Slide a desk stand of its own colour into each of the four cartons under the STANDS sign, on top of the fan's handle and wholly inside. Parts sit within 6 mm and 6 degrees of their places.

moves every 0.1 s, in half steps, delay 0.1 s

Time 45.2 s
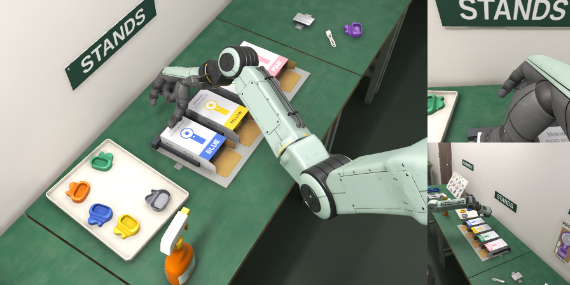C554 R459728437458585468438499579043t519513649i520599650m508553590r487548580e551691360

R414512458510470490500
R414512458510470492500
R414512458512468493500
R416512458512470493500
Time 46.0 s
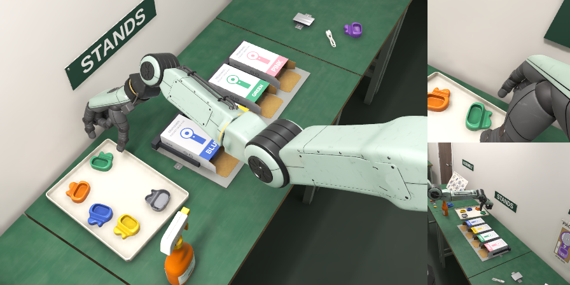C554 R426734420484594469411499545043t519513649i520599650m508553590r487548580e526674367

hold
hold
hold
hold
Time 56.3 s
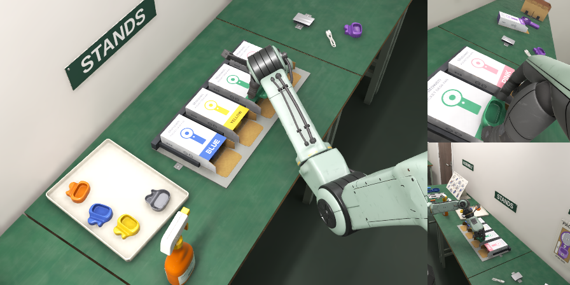C554 R524735467479597514553499585033t520519648i520589650m508554576r486551567e559695354

hold
Rt500513499i501487498
Rt500505500i500495500
Rt500499500i500501500
hold
Rt500499500
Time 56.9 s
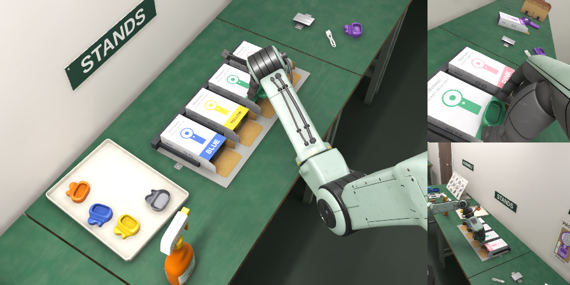C554 R524735467479597515553499585034t520518649i519590650m508554576r486551567e559695354

Ri500501500
Rt500498500i500502500
Rt500496500i500504500
Rt500497500
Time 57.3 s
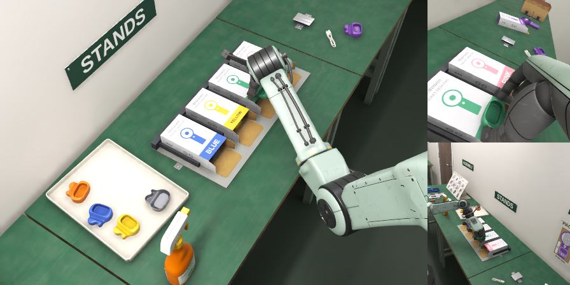C554 R524735467479597515553499585037t520516649i519591650m508554576r486551567e559695354

Rt500499500i500503500m500499506r500498505
Rt500502500i500502500m500500507r501499506
R502498498502500504500m500500507r500500508
R504498496504500506500m500500507r500499507
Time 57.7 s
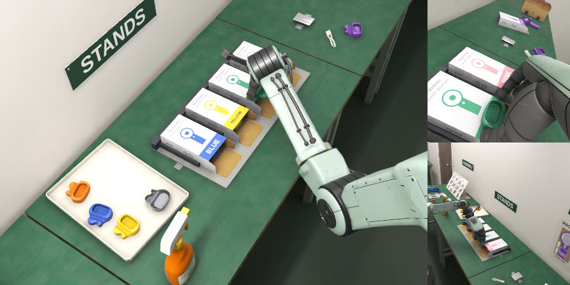C554 R524735467479597515553499585040t520514649i519595650m508553581r486550571e559695354

R508498492508500510500m500499506r500499506
R510500490509500514500m500499505r501498504
R515504489511500521500
R519504487513498525500
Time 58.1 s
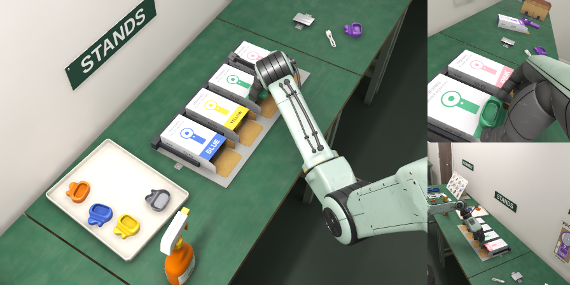C554 R525734466472594519553499585039t520516649i519596650m508552588r486549579e562698349

R521504485515498527500
R519506485517500527500
R519508485517500525500
R517506485515498525500
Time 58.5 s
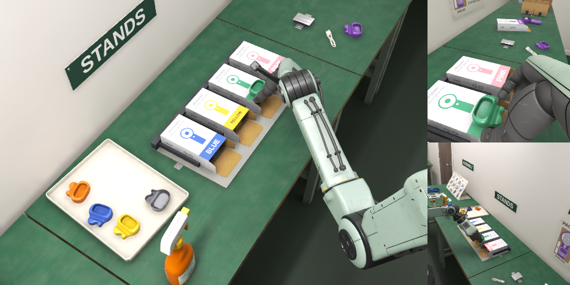C554 R528735463454584528552500585039t520516649i519596650m508552589r487548579e569701338

R515506489513500521500
R512504493509500516500
R506502496
R502502498502500502500
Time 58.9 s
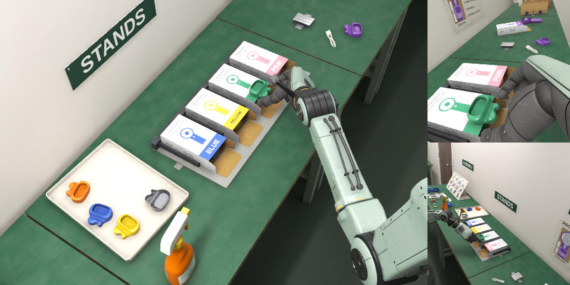C554 R531736461442573535552500586039t520516649i519596650m508552589r487548579e573703330

hold
hold
R500500500506500510500t500501500i500499500
R500504500513500523500t500505500i500495500
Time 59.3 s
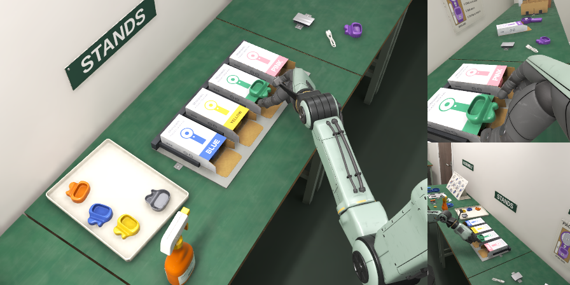C554 R531736461441572536552500586039t520516649i519596650m508552589r487548579e573703329

R500506500515500525500
R500506498513500521500t499505500i500495500
R500506500511500519500t499504500i500497500
R502510500509500514500t500501500i500497500
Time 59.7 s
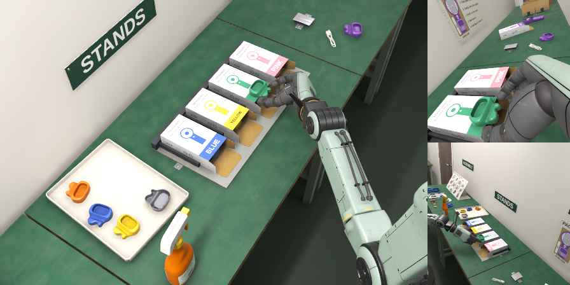C554 R530736461430558542552500586032t520520649i519591650m508552589r487548579e574704326

R502510500506502508500t501506499i501492499m500500498r500500498
R502508498502502504500t500501500i500499500m500500501r500500501
R500506498502500502500m500500501r500500501
hold
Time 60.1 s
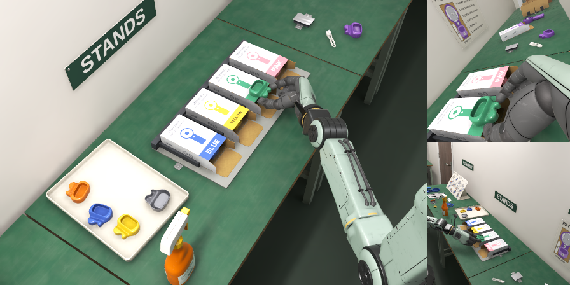C554 R530738461426551545552500585025t520525648i520585650m508552588r487548578e575704324

hold
hold
Rt500504500i500496500
Rt500505500i500495500
Rt500505500i500495500
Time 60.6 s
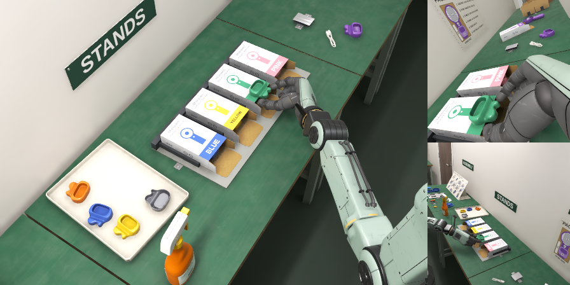C554 R530738461426550545552499585027t519524649i520588650m508552590r487548580e575704324

Rt500504500i500495500
Rt500504500i501495500
Rt500504500i501495500
Rt500501500i500498500
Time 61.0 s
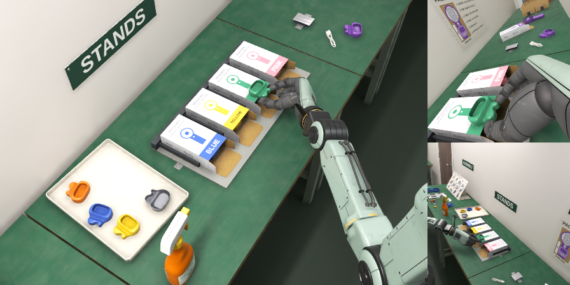C554 R530738461426550545552499585019t520529649i520582650m508552590r487548580e575704324

Rt500506498i500493498m500500499r500500499
Rt501511497i501488497m500499496r500500496
Rt501515496i502485496
Rm500500496r500500496
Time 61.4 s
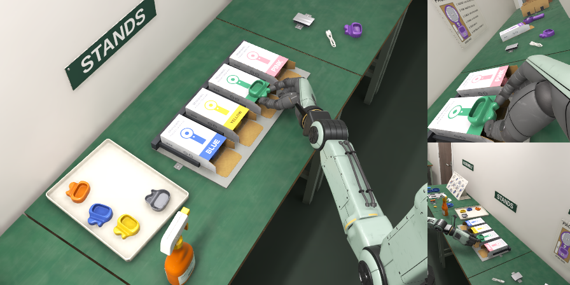C554 R530738461426550545552499585016t520530648i520580650m508552588r487548579e575704324

Rt501515496i502486496m500500496r500500497
Rt501515497m500500496r500500497
Rm500500496r500500497
Rm500500496r500500497
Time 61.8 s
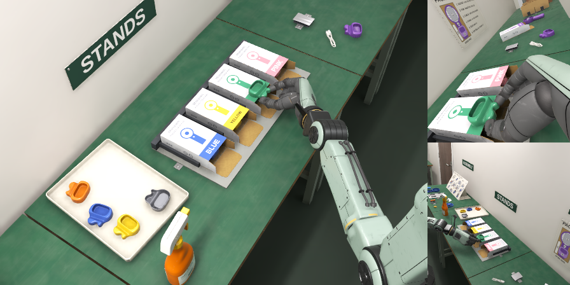C554 R530738461426550545552499585015t520531648i520579650m508552583r487548574e575704324

R502496498m500500496r500501497
R506490496
R517486489500500502500m500501497r500501497
R529488479502500504500
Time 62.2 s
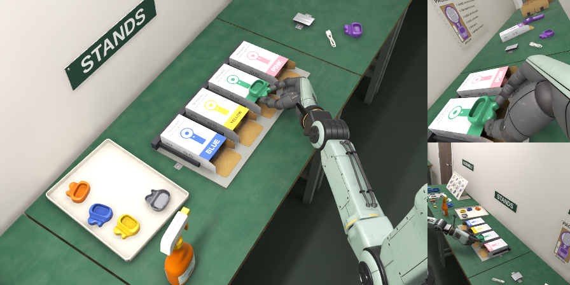C554 R531737461426550545552499585015t520531649i520579650m508552578r487549570e575704324

R537500474504502506500
R539518474504502506500m500502499r499502499
R529528481
R514530491
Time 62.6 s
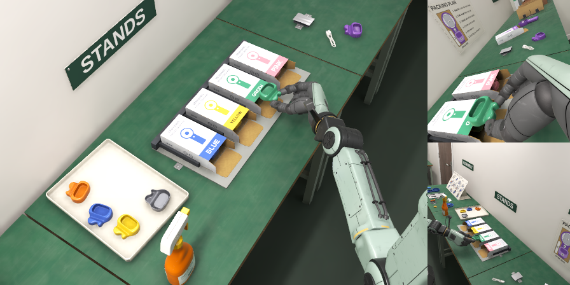C554 R538737456425546547553500585016t520531649i520579650m508553576r487550568e576704317

R504524498
R500518500
R500510500
hold
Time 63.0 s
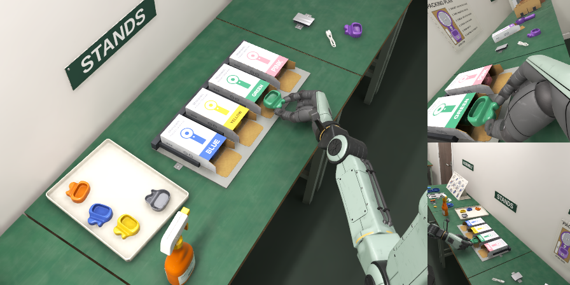C554 R540743455425546547553500585016t520531649i520579650m508554576r486551568e576704317

hold
R492504506502496504500
R485508513504492506500
R487506513504496504500
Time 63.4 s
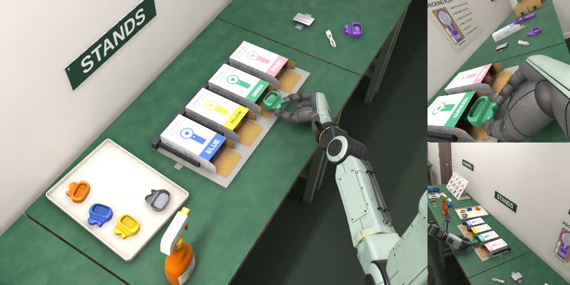C554 R539743455423545546552500586016t520531649i520579650m508554576r486551568e576704318

R492500508
R492496504
R494494504
R492496506498500498500
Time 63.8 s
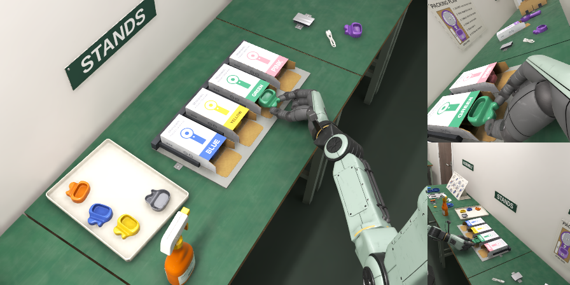C554 R537743457422543546550499587016t520531649i520579650m508554576r486551568e576704320

R488496507
R492498506498500498500
hold
hold
